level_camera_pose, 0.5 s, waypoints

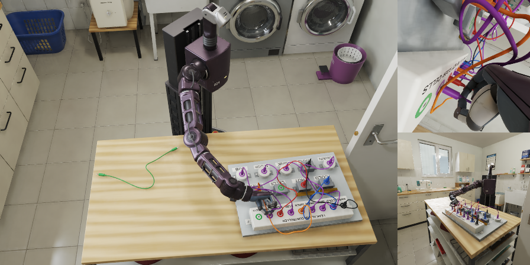R 258 1330 617, 52 34 -78, 83 -2 55, 0, tips 15 31 89, 16 44 91, 6 36 56, -8 34 51, -17 33 46. Base. Camera 1427, -2 79 61, 100 3 0
R565832404552534422583498555000t500500500i500500500m500500500r500500500l500500500 B500500500

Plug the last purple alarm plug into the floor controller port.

R564835405t502517490i503484489m500501497r500500497l500501498
